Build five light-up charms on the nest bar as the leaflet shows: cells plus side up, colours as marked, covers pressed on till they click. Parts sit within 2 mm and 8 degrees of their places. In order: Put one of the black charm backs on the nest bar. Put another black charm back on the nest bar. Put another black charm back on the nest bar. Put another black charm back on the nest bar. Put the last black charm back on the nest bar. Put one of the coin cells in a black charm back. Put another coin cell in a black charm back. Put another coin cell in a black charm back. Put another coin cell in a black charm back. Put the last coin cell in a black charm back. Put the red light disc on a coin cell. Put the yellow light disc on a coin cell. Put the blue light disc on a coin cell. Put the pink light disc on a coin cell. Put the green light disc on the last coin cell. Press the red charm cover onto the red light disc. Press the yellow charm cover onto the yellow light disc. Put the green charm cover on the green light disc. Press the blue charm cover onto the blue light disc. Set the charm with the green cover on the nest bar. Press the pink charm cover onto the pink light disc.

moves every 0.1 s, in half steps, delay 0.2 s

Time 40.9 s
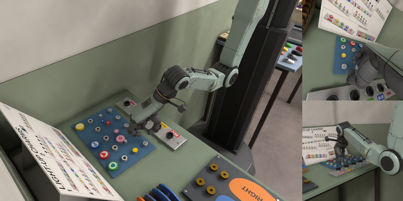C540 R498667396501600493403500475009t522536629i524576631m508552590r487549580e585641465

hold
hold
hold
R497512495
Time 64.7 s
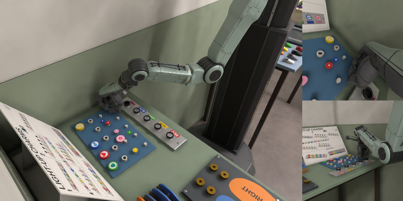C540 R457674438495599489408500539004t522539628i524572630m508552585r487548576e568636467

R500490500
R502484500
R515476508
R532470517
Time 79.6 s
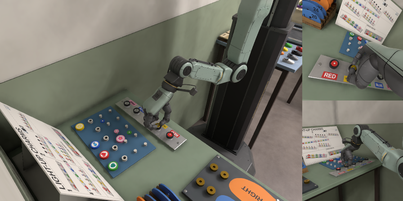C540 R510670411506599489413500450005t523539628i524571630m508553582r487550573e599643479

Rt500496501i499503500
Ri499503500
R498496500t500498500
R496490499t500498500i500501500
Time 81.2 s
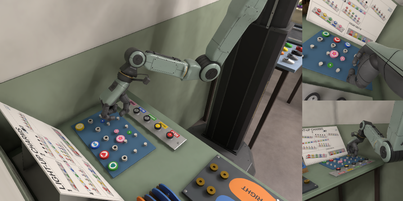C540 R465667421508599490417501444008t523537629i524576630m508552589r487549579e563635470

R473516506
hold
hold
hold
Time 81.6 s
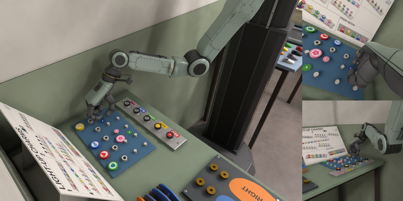C540 R452671424508599490418501443008t523537629i524576630m508552589r487549579e552629469

R497512493
R495524491
R497526493
R501520496i500498500
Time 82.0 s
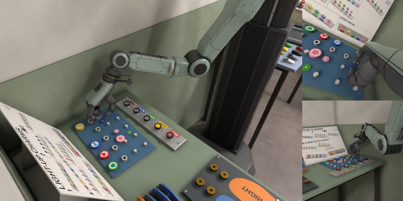C540 R452672423507599490417500444008t523537629i524576630m508552589r487549579e552630469

R502514498t500504499i501495500
hold
R500504500t500503500i501495500
R500504500500498500500t500498500i500499500
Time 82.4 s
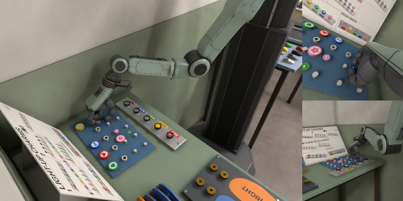C540 R451676422507599490417500444006t523538629i524574631m508552589r487549579e553630469

Rt500500499i500498499m500500498r500500498
R500504500500500500500m500500496r500500496
Rt500502499i500497499
Rm500500496r500500497
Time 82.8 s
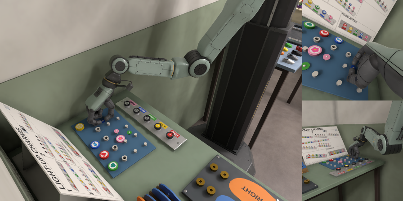C540 R451676422507599490418500443004t523539628i524572631m508552589r487549579e553630469

Rm500500496r500501497
R502500500
R502496500
R500492500
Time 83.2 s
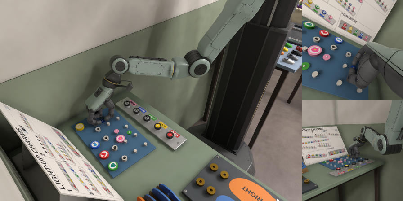C540 R451677422507599490418500443005t523538628i524571630m508552583r487549574e553630469

R500484500
R508468503
R521458509
R548466517
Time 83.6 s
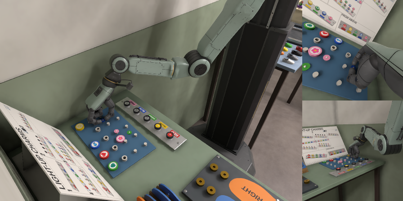C540 R451675422507599490418500443004t523538628i524571631m508552582r487550573e553630469

R573480525
R585492528
R589500531
R589502531
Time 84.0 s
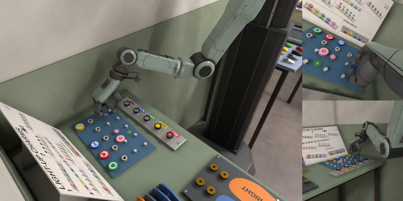C540 R461668426506599490418499443004t523538628i524571631m508552582r487550573e561634471

R585502528
R569502524
R552502518
R529502510
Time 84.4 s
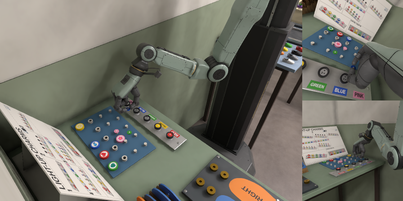C540 R480667432506599490418499443004t523538628i524571631m508552582r487550573e578640476

hold
hold
hold
R498508498
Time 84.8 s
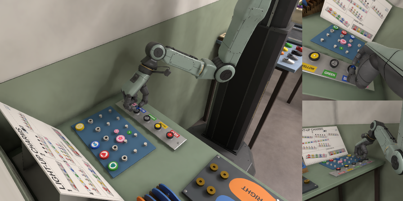C540 R488667435506599490418499443004t523538628i524571631m508552582r487550573e585642477

R498514498
R500514500
R500510500t500502500m500500499r500500499
R500506500t500501500i500499500m500500499r500500499
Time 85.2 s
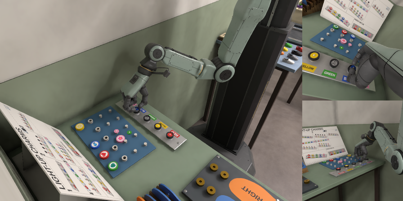C540 R487669434507599490418500443004t523538628i524571631m508552582r487550573e585642477

R500504500t500499500i500501500m500500501r500500501
R500502500m500500501r500500501
Rt500498500i500502500
hold
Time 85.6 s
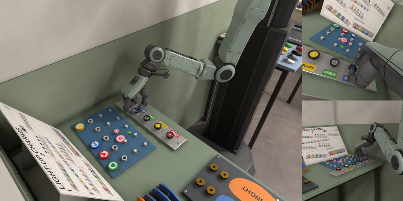C540 R487670435507599490418500443005t523538628i524571631m508552581r487550572e585642477

Rt500497500i499503500
hold
hold
R500494500t500498501i500503501
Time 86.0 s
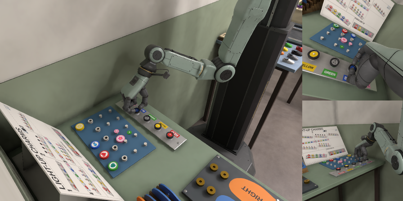C540 R487670435507599490418500443007t523537628i524573630m508552582r487550573e585642477

R498488498
R486482482t500500501i500502500m500500502r500500502
R475480462500502500500t500502500i500499500m500500507r500499507
R462488440t500501499i500498499r500499506
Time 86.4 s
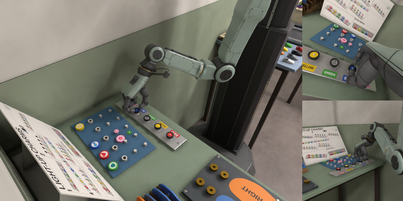C540 R487669434507599490418500443011t523534629i524576631m508552582r487550573e585642477

R452496424500504500500t500502499i500497499m500500502r500500501
R447500420t499500500i500499500m500500502r500500501
R449502422500504500500t500502500i500498500m500500499r500500499
R459506436i500501500m500501502r500500501
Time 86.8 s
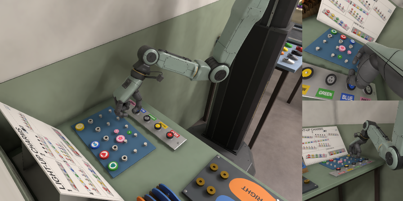C540 R479667422507599490417500445009t522536628i524575630m508552588r487549579e575639472

R470508453500502502500t500501500r500500501
R483506475m500500501
hold
hold
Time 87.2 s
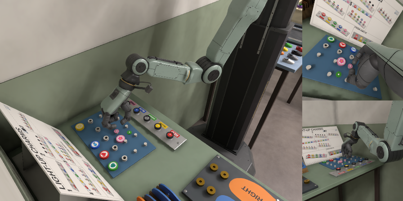C540 R470668408508599491416502446008t522537628i524575630m508553589r487549579e565635465

hold
R499512496
R495524491
R497526493
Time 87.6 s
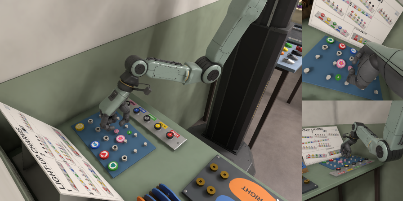C540 R469668407507599490416501447008t522537628i524575630m508552589r487549580e565635465

R498522498t500501500i500499500
R500514500t500504500i500496500
R500506500
R500502500t500503500i501496500
